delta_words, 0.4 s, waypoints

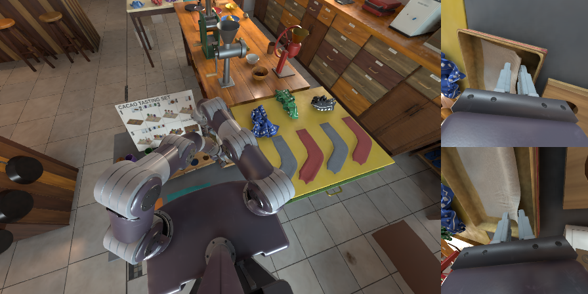R -30 808 565, 41 90 13, -86 43 -27, 19. L 30 808 380, 42 90 13, -86 44 -26, 19. Base. Camera 845, 0 87 49, 100 0 0

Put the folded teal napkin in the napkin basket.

R left 13 up 27 near 5 tipnear 1 tipleft 2 open 5 L left 14 up 27 near 4 tipnear 1 tipleft 2 open 5
